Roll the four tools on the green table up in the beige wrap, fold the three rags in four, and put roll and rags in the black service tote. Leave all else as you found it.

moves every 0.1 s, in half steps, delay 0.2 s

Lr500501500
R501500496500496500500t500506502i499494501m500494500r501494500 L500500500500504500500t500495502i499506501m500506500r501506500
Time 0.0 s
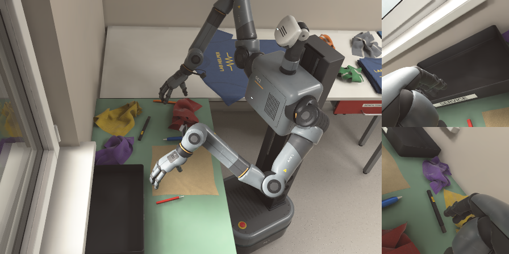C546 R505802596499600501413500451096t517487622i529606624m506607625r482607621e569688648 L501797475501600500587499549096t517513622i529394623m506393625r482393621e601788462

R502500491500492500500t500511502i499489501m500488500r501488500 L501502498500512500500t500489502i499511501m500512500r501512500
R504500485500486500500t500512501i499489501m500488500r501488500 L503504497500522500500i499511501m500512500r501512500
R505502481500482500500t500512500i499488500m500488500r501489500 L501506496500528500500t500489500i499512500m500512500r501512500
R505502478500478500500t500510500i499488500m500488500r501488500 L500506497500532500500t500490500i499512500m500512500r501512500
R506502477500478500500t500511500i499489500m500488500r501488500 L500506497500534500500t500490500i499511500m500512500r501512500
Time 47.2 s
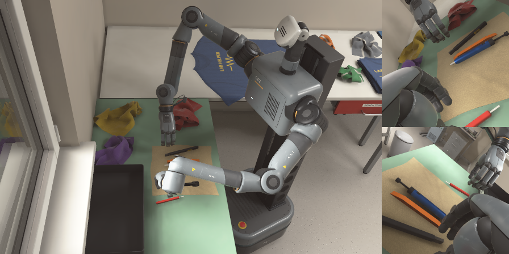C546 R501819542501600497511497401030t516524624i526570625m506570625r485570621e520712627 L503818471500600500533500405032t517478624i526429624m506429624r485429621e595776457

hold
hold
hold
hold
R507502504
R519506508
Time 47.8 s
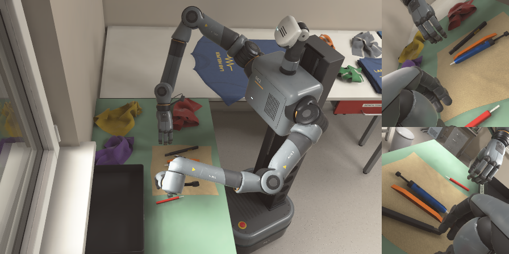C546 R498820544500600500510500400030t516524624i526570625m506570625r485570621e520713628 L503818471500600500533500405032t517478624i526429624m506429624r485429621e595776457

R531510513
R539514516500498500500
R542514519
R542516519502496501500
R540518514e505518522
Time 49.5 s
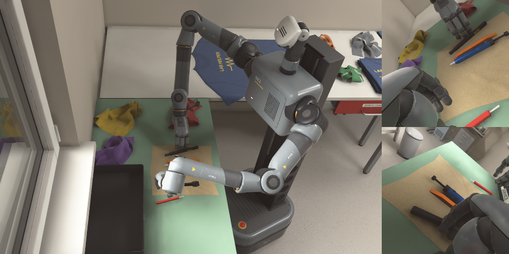C546 R517832550500600500512500401030t516524624i526570625m506570625r485570621e520722636 L503818471500600500533500405032t517478624i526429624m506429624r485429621e595776457

R500500490
R500500490
R502500488
R502500488500502500500
R502500488
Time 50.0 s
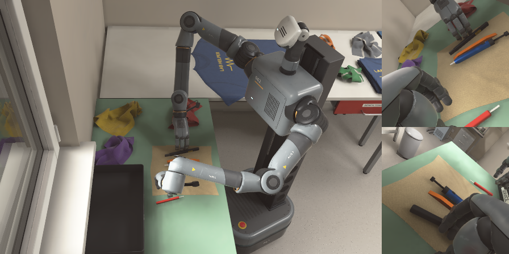C546 R517832547500600500512500401030t516524624i526570625m506570625r485570621e519722634 L503818471500600500533500405032t517478624i526429624m506429624r485429621e595776457

R502500488
R502500488
R502500488
R500500490
R500500490m500501499
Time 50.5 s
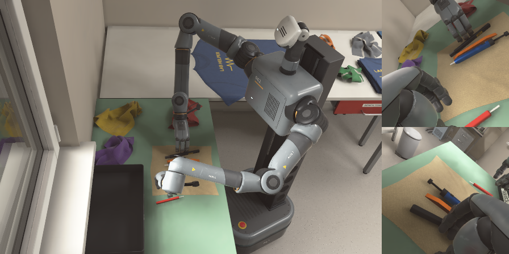C546 R518832544500600500511500401030t516524624i526570625m506570625r485570621e518723631 L503818471500600500533500405032t517478624i526429624m506429624r485429621e595776457

R502500488
R502500488500502500500
R502498488
R502498488
R502500488
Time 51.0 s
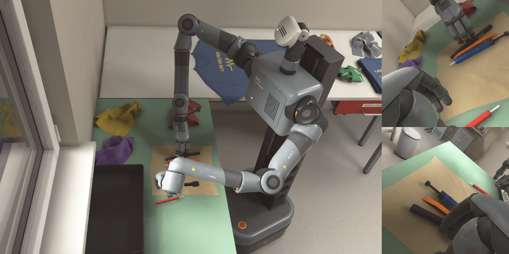C546 R518832541500600500511500401030t516524624i526570625m506570624r485570621e517723629 L503818471500600500533500405032t517478624i526429624m506429624r485429621e595776457

R500500490
R500500490
R502500488m500500501
R502500488
R502500488500502500500
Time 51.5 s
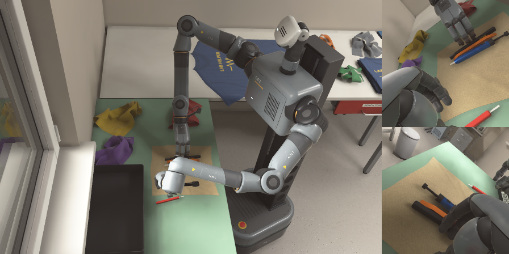C546 R518832538500600500510500401030t516524624i526570625m506570624r485570621e516723626 L503818471500600500533500405032t517478624i526429624m506429624r485429621e595776457

R502500488
R502502488
R502502488
R500500490
R501500493
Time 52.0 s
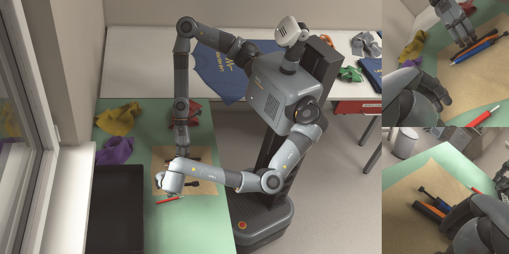C546 R519832535500600500509500400029t516524624i526570625m506569625r485570621e515723624 L503818471500600500533500405032t517478624i526429624m506429624r485429621e595776457

hold
Rm500502500
hold
hold
hold
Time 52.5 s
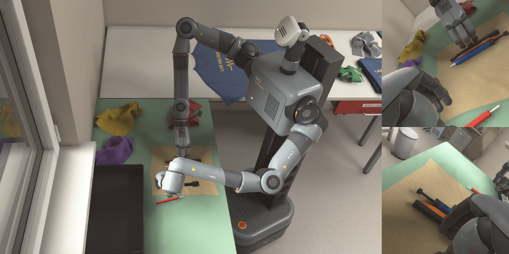C546 R519831534500600500509500400030t516524624i526570625m506570625r485570621e514723622 L503818471500600500533500405032t517478624i526429624m506429624r485429621e595776457

R498494506 L503508500t500498500r500502500
R494486513 L508516499t500494499i500502500m500501500
R486480520 L511520499t500498500m500502500
R480478525498502499500m500499500 L510522500t500497500i500501500m500501500
R473482527 L507522501t500493499i500503500m500502500
